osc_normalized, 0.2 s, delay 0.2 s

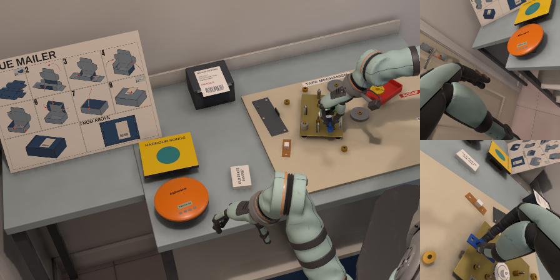R 341 -380 71, 0 1 -100, 96 27 0, 0, tips 13 33 104, 14 46 106, 6 37 54. L 391 102 193, 0 0 -100, -100 0 0, 81, tips 13 10 103, 18 -89 104, 3 -89 105. Base. Camera 83 775 1222, 33 -62 -71, -92 -40 -8

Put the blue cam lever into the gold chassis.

[-0.005, -0.051, -0.056, -0.006, -0.001, -0.009, 1.00, 0.000, 0.000, 0.000, 0.000, 0.000, 0.000, 0.000, 0.000, 0.000, 0.000, 0.000, 0.000, 0.000, 0.000, 0.000, -1.00, 0.000, 0.000, 0.000, 0.000, 0.000, 0.000, 0.000, 0.000, 0.000, 0.000, 0.000, 0.000]
